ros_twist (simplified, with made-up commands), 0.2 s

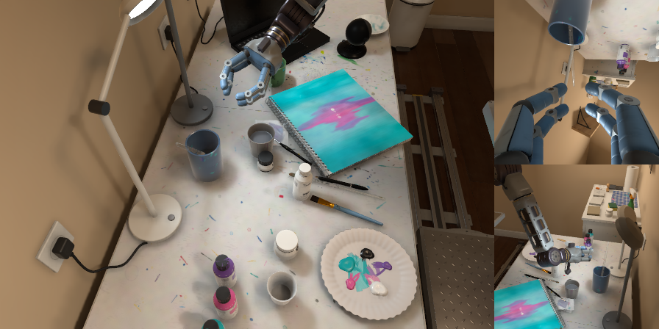R 874 -83 265, 50 79 -36, -87 45 -21, 26, tips 18 -21 147, 18 21 147, -18 21 147, -18 -21 147. Base. Camera 724 528 833, 12 -58 -81, -99 -16 -3

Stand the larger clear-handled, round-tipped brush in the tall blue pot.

finished: true
